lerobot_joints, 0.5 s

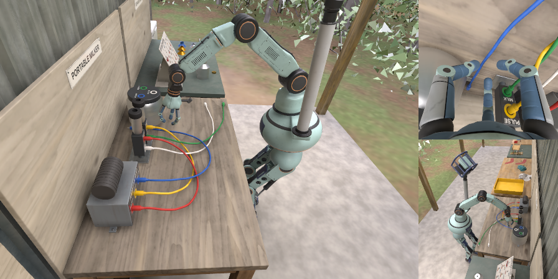R joints -22 41 84 -5 40 -68, 556 232 911, 14 5 -99, -6 100 4, 36, tips 0 -26 146, 23 13 147, -23 13 146. Torso joints 288. Base. Camera 215 1187 1607, 10 -77 -63, -98 -20 8
{"j1.pos": -22.4, "j2.pos": 40.8, "j3.pos": 84.1, "j4.pos": -5.1, "j5.pos": 40.1, "j6.pos": -67.9, "grip.pos": 26, "thumb_x.pos": 0.0, "thumb_y.pos": -26.2, "thumb_z.pos": 146.3, "index_x.pos": 22.6, "index_y.pos": 13.3, "index_z.pos": 146.6, "middle_x.pos": -22.7, "middle_y.pos": 12.5, "middle_z.pos": 146.1, "t1.pos": 287.8, "forward.pos": 0.0, "left.pos": 0.0, "turn_left.pos": 0.0}

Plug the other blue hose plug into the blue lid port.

{"j1.pos": -22.3, "j2.pos": 43.3, "j3.pos": 83.9, "j4.pos": -5.5, "j5.pos": 37.9, "j6.pos": -68.4, "grip.pos": 25, "thumb_x.pos": 0.0, "thumb_y.pos": -26.2, "thumb_z.pos": 146.3, "index_x.pos": 22.6, "index_y.pos": 13.4, "index_z.pos": 146.5, "middle_x.pos": -22.9, "middle_y.pos": 12.5, "middle_z.pos": 146.1, "t1.pos": 287.8, "forward.pos": 0.0, "left.pos": 0.0, "turn_left.pos": 0.0}
